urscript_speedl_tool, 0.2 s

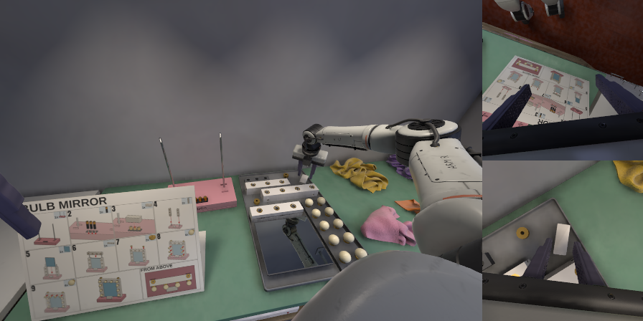R 311 497 640, 17 94 29, 86 0 -51, 42. L -329 187 92, 0 100 0, -80 0 -60, 128. Base. Head -37 33. Camera 567, 0 55 84, 100 0 0

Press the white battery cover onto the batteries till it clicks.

speedl(in_tool([0.002, 0.002, 0.003, -0.03, 0.02, 0.00]), a=5) # right
rq_move(172) # right
speedl(in_tool([0.000, 0.000, 0.000, 0.00, 0.00, 0.00]), a=5) # left
rq_move(0) # left
set_base([0.000, 0.000, 0.00])
set_head([0.00, 0.00])
